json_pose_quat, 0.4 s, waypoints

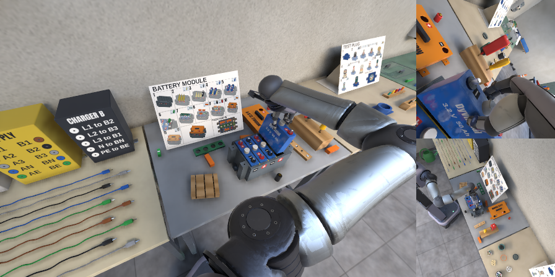R 198 -584 204, -14 7 -99, -40 -92 -1, 30, tips 14 16 105, 19 59 105, 6 59 105, -8 36 47. Base. Head -48 49. Camera 102 -64 642, 44 -49 -75, -75 -66 0
{"arm": {"position": [0.198, -0.584, 0.204], "rotation": [0.021, -0.976, 0.201, 0.076], "gripper": 0.030, "thumb": [0.014, 0.016, 0.105], "index": [0.019, 0.059, 0.105], "middle": [0.006, 0.059, 0.105], "ring": [-0.008, 0.036, 0.047]}, "base": [0.000, 0.000, 0.000], "head": [-0.844, 0.847]}

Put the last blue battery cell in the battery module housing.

{"arm": {"position": [0.197, -0.583, 0.201], "rotation": [0.023, -0.974, 0.214, 0.070], "gripper": 0.015, "thumb": [0.017, 0.051, 0.091], "index": [0.018, 0.040, 0.099], "middle": [0.004, 0.043, 0.099]}, "head": [-0.842, 0.845]}
